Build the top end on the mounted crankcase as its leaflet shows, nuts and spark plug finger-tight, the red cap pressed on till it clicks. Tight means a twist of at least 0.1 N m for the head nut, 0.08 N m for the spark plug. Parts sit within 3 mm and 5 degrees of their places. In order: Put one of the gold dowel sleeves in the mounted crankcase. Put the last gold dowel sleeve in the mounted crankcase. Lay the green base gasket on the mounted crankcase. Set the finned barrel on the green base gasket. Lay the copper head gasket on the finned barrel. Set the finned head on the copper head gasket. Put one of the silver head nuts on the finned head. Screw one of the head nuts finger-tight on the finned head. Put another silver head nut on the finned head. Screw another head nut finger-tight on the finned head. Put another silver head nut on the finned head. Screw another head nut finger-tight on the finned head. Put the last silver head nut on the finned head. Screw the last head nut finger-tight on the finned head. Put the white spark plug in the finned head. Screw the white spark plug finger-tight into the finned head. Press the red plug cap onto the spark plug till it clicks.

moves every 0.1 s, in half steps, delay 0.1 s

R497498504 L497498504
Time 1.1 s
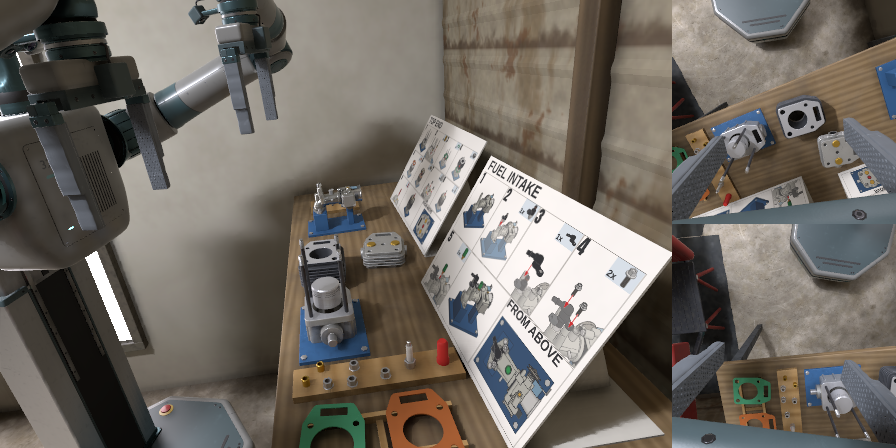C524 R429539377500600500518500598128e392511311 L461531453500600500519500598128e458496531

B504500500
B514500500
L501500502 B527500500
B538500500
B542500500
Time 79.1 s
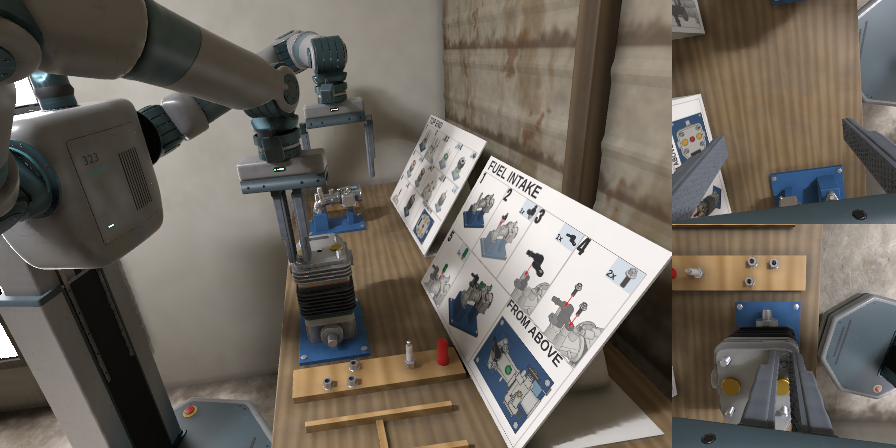C524 R476579403500600500401500513013e432484335 L497571481500600500400500494126e471500562

hold
hold
hold
R496498500500454500515
R496498500500406500509
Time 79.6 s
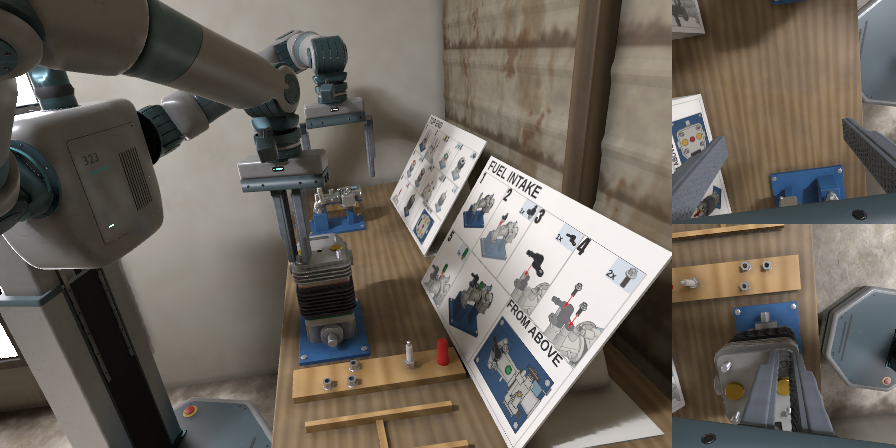C524 R476579403500600499402500518012e432483336 L497571481500600500400500494126e471500562

R497498499500368500500e511540481
R499500498500356500500
R499500498500352500500
R498498501500352500500
R498498501500350500500e511540486
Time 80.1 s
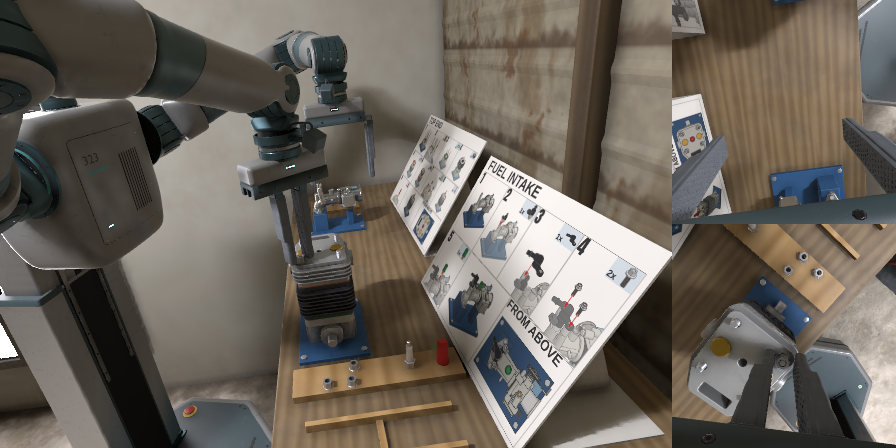C524 R476579403500600500425500434021e433489333 L497571481500600500400500494126e471500562

R497498499500350500500
R499498498499350498500
R497500499499352498500e508534489
R497498499500352500500
R498498501500352500500
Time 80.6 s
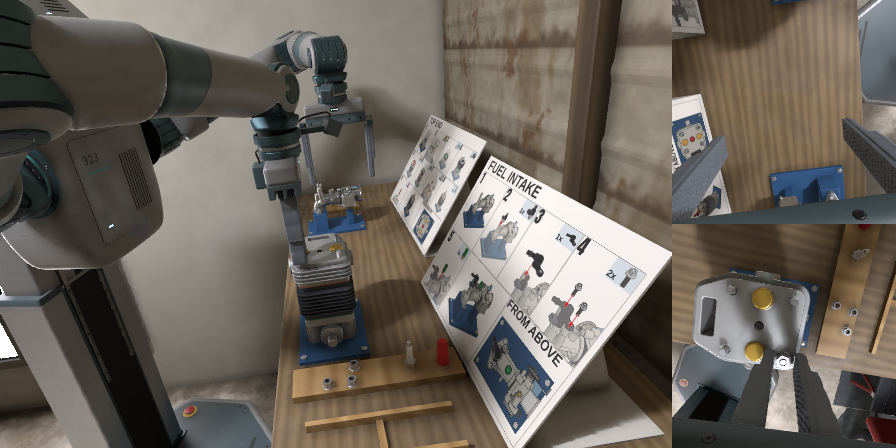C524 R476579403500600500519500402021e435497330 L497571481500600500400500494126e471500562

R498498501500350500500e510534493
R498500501500350500500
R497500499500350500500
R497500499500350500500e505528493
R497498499500352500500
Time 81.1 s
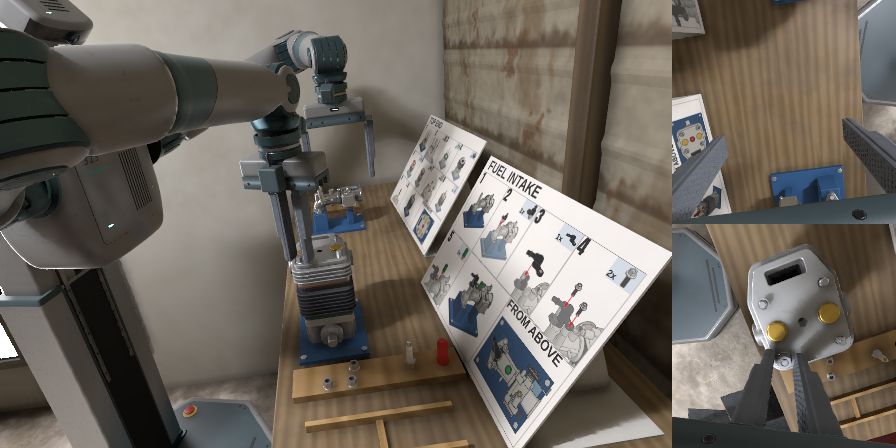C524 R476579403500600500595500468021e437503328 L497571481500600500400500494126e471500562

R497498499500352500500
R497498499499352498500
R498498501499358498500e508528498
R497498499499396498500
R498498501500442500500
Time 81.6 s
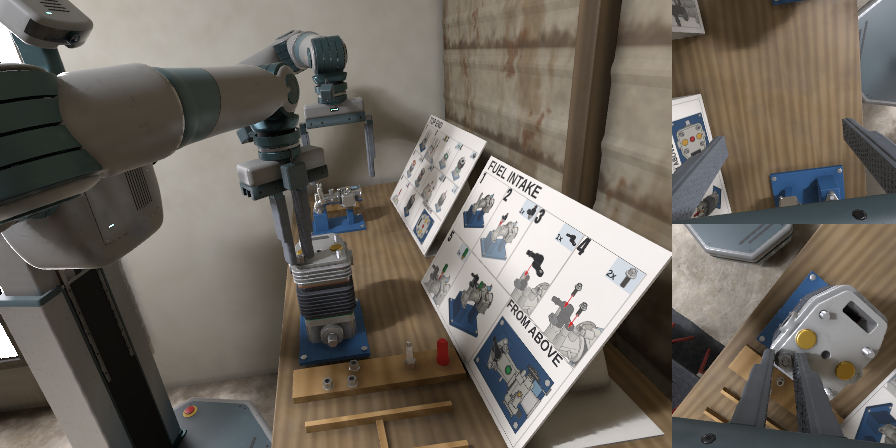C524 R476579403500600500577500564021e437509327 L497571481500600500400500494126e471500562

hold
hold
hold
hold
R497498499500544500479
R497498499500588500500e501488506
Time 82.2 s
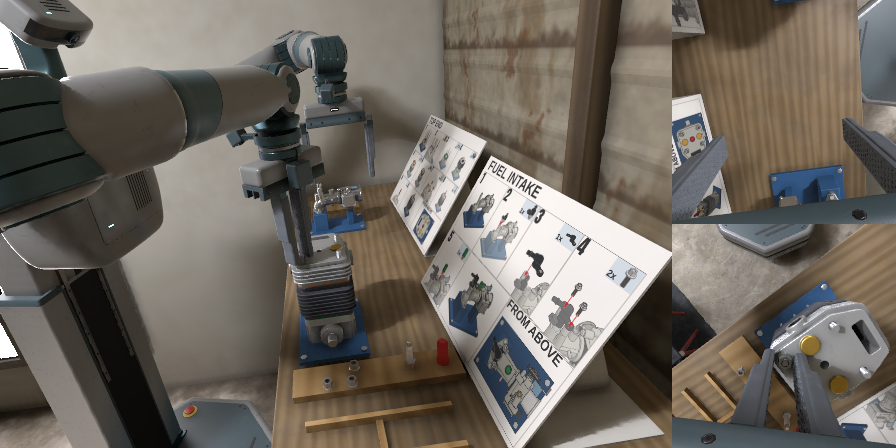C524 R476579403500600500565500576021e438510327 L497571481500600500400500494126e471500562

R495498498498624501500
R495500498500636500500e496474506
R496498500500640500500
R496498500500640500500
R496498500500642500500e496476506
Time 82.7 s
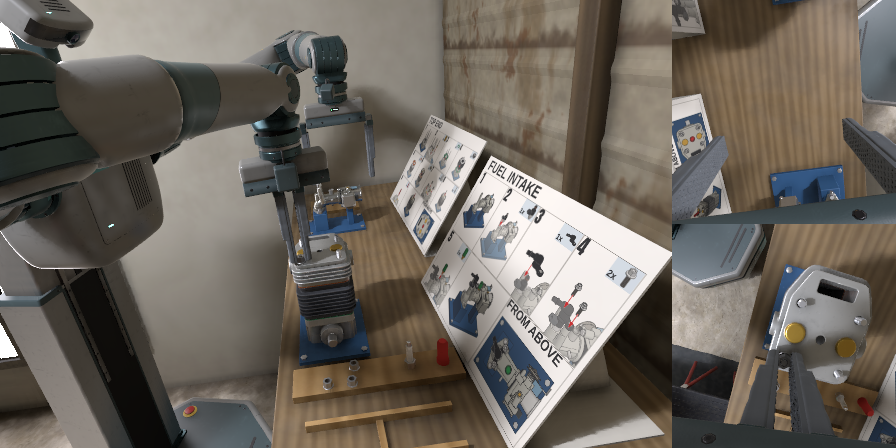C524 R476579403500600500599500511013e437506328 L497571481500600500400500494126e471500562

R497498499501642502500
R497498499503642501500e495474507
R497498499502640499500
R497498499500640500500
R497498499500640500500e497472511
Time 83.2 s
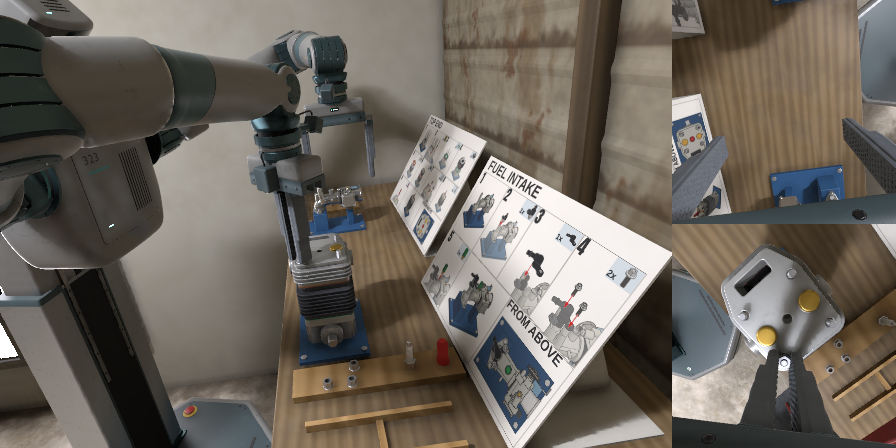C524 R476580403500600500563500423012e436501329 L496571481500600500400500494126e471500562

R497500499500642500500
R497500499500642500500
R497498499500642500500e496468513
R497498499500640500500
R497498499501640502500e496466518
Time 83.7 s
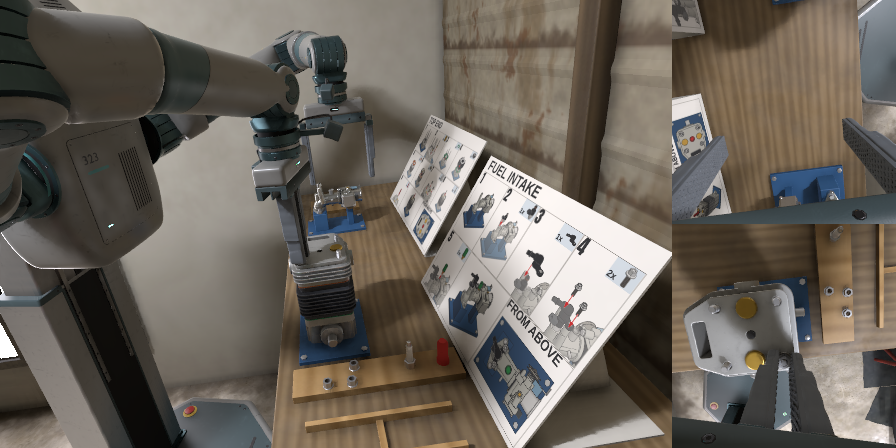C524 R476580403500600500470500405012e435495330 L496571481500600500400500494126e471500562

R496498497501634502500
R496498497500598500500
hold
hold
hold
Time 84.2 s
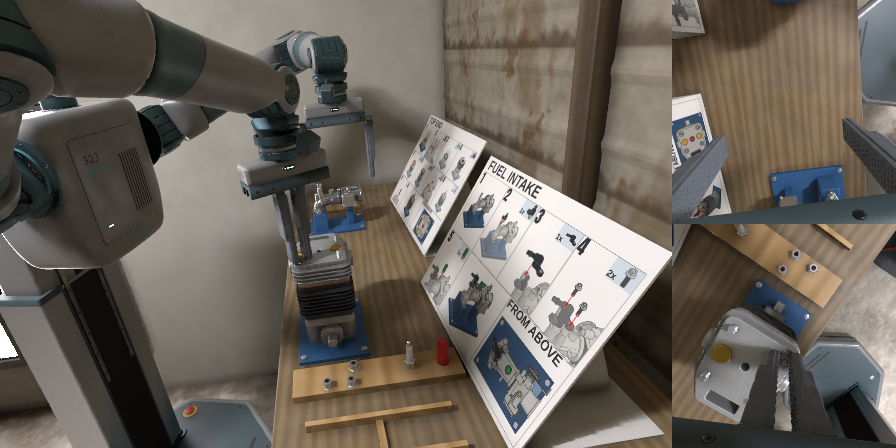C524 R476580403500600500411500455013e433489333 L497571481500600500400500494126e471500562

hold
hold
R496498497500548500500
R496498497500592500500e498474517
R496498497501604502500
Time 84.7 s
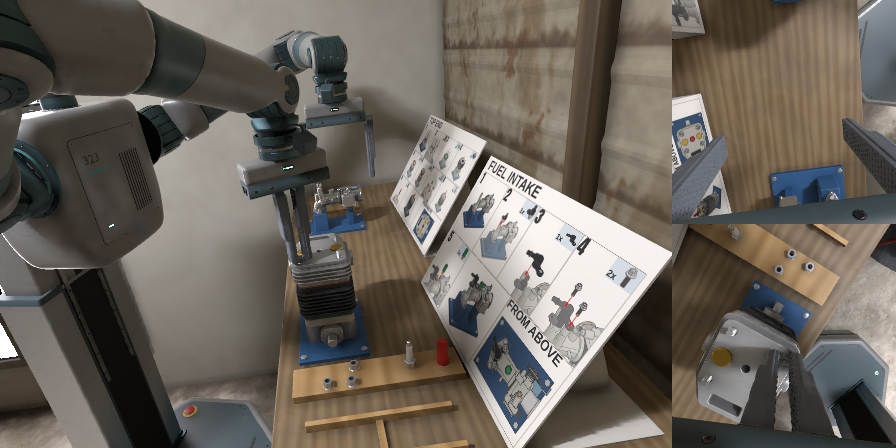C524 R476580403501600500408501461013e433488333 L497571481500600500400500494126e471500562

R496498497499586503500
R496498497499564503500
R496498497498554501500
R496498497500550500500e498476517
R494500501500550500500e490434550
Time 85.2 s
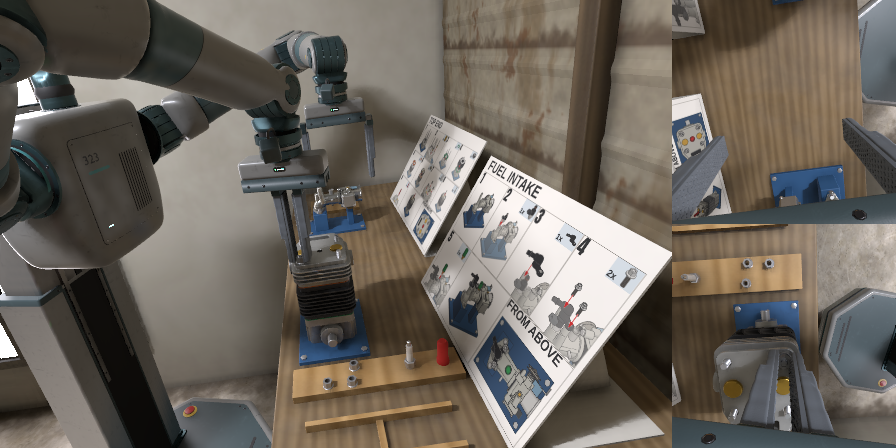C524 R476580403500600500402500518013e432483336 L497571481500600500400500494126e471500562

R496500500500540500500e485420562
hold
hold
hold
hold
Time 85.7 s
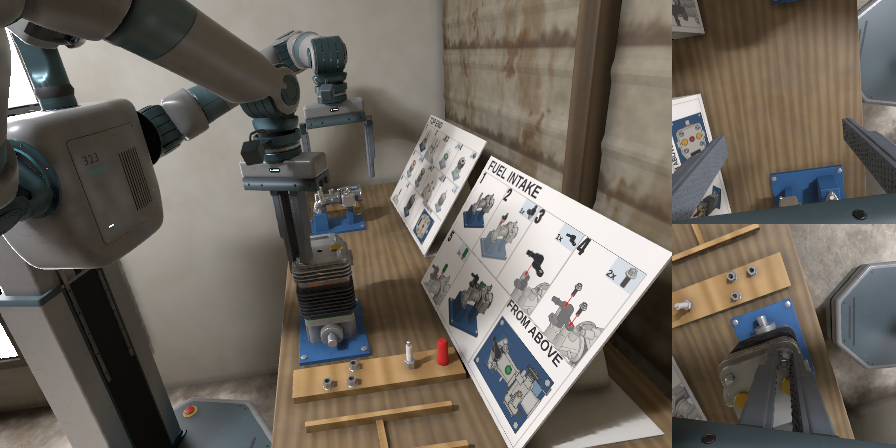C524 R476580403500600500409500541014e429472343 L496571481500600500400500494126e471500562

R496498500
R496498500500500500514
R496498500500500500509
hold
hold
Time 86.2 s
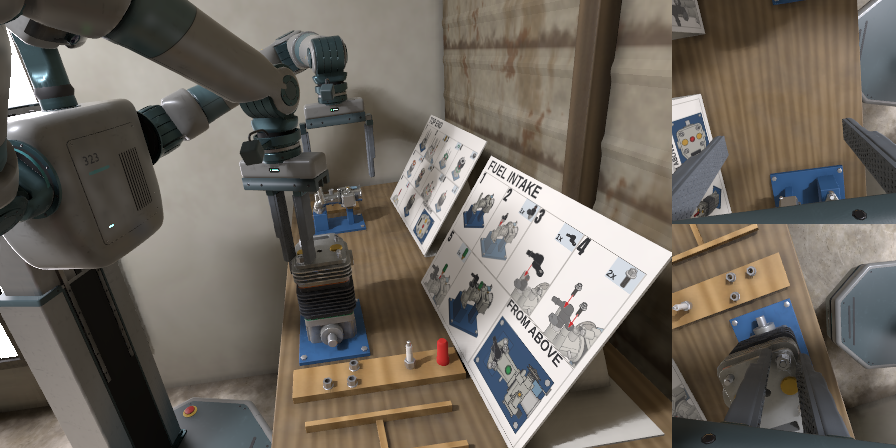C524 R476580403500600500409500542023e429472344 L497571481500600500400500494126e471500562

R499492498500496500500
R499474498500484500500
R503456492500460500500e493516474
R511454474500420500500e504576428
R521470453500386500500e516630400
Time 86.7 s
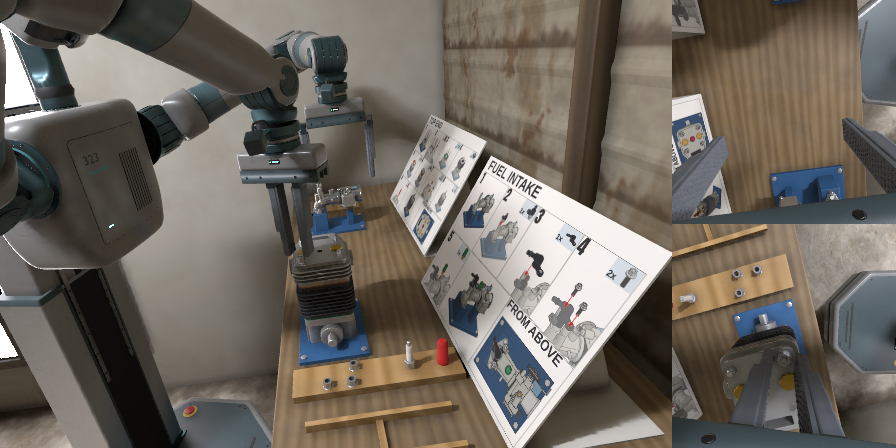C524 R476575403500600500405500530023e428472343 L497571481500600500400500494126e471500562

R528502436500368500500e518642403
R532532432500362500500
R530548435499362498500
R527554443499362498500
R525554444499362498500
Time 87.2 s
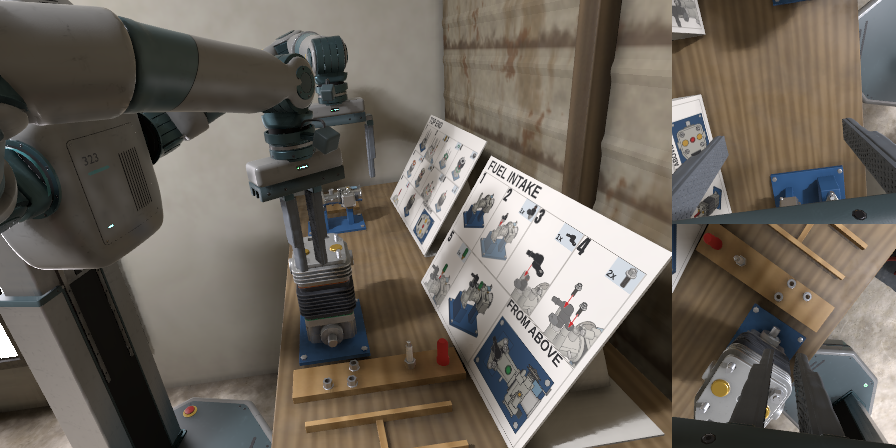C524 R482578391500600500418500443023e430495326 L497571481500600500400500494126e471500562

R526554446499362498500e507602465
R526556446499364498500e506622463
R524558447499366498500e500614466
R522562451499366498500e500590478
R518568457499364498500e496564484
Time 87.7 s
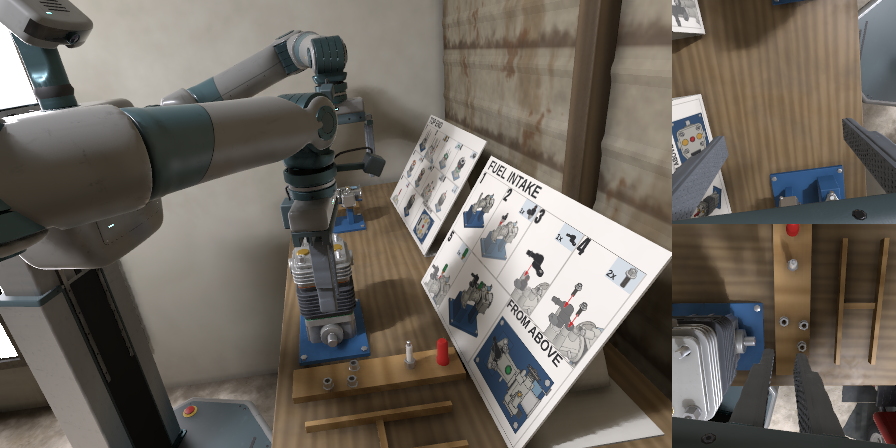C524 R488590381500600500500500400023e431515318 L497571481500600500400500494126e471500562

R516574465499364498500e500554491
R512582471499364498500
R509584478499370498500
R506574486499394498500
R501556493500424500500
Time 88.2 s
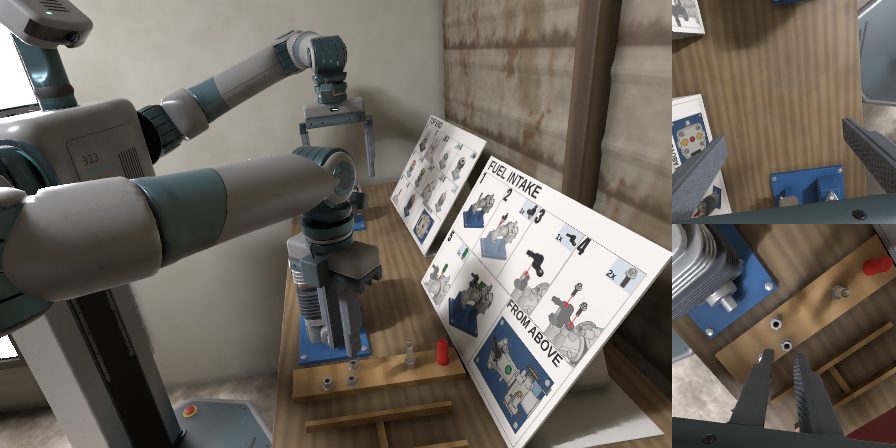C524 R491606374500600500580500440023e430527316 L497571481500600500400500494126e471500562

R499532498500458500500
hold
hold
hold
hold
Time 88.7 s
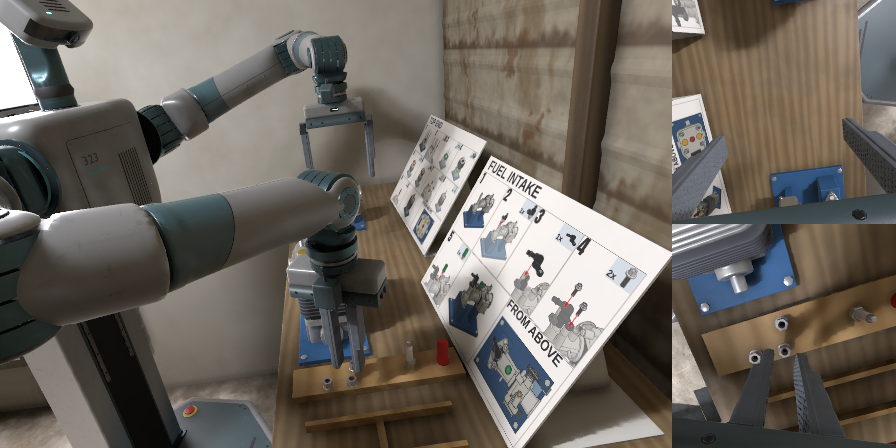C524 R492612374500600500593501463023e430531315 L496571481500600500400500494126e471500562

R499516503499502498500
R499532503499506498500
R499544503
R498542501
R498530501
hold
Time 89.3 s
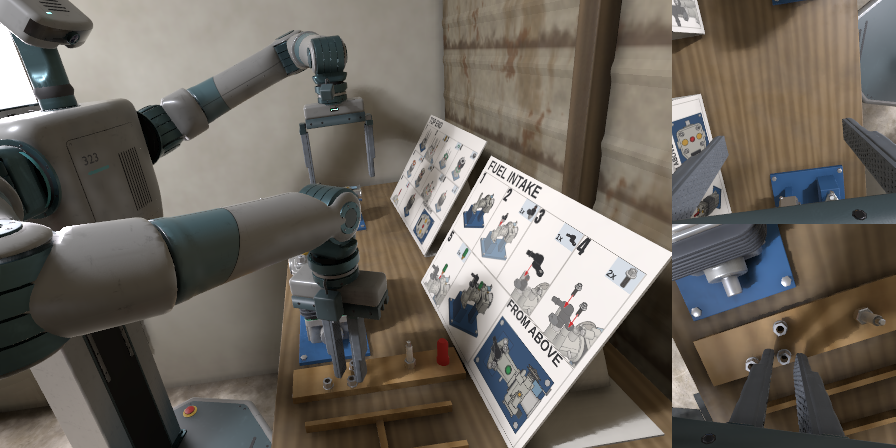C524 R492617374500600500592500460023e431534316 L497571481500600500400500494126e471500562

hold
hold
hold
R498500501500500500478
hold
hold
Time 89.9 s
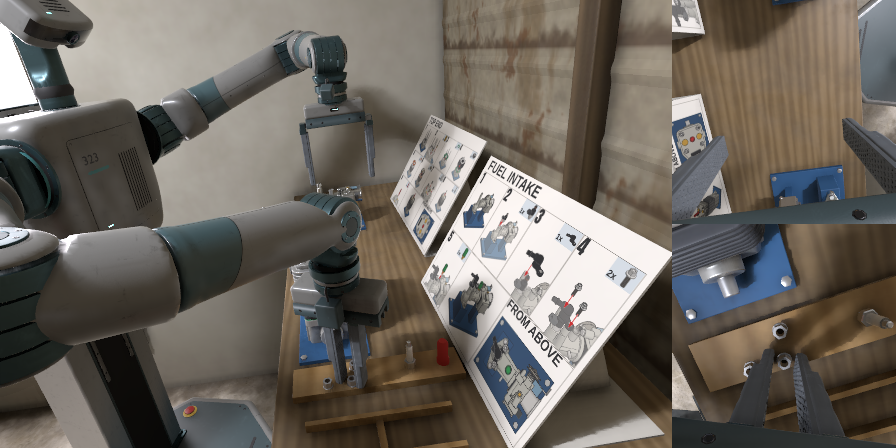C524 R492620374500600500592500460023e431535316 L496571481500600500400500494126e471500562

R498494501
R497474499500490500500
R498448501500474500500e500470500 Le503502496
R498406501500438500500e497450499
R498374501500404500500e496436500
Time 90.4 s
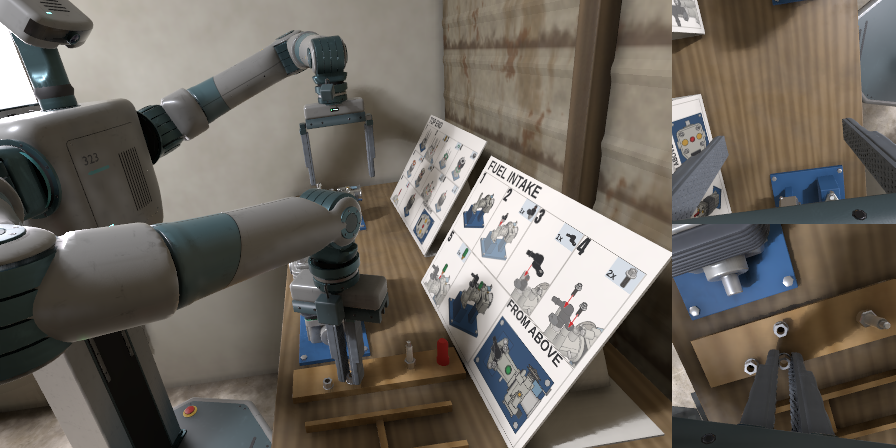C524 R492617374500600500594500465012e431534316 L497571481500600500400500494126e471500562

R497354504500378500500e497434504
R497352508500366500500e499434507
R498358521498360501500e509438518
R498370539498358501500e522444529
R498390566498358501500e535452543
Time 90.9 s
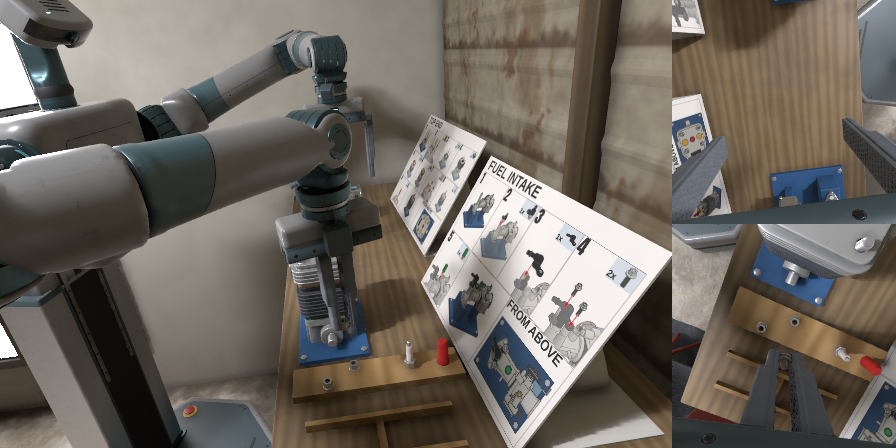C524 R492590375501600501591499542012e429521316 L496571481500600500400500494126e471500562

R498412593498358501500
R498438614498358501500
R497462630500358500500
R497480639500360500500
R497490643500364500500e573502593
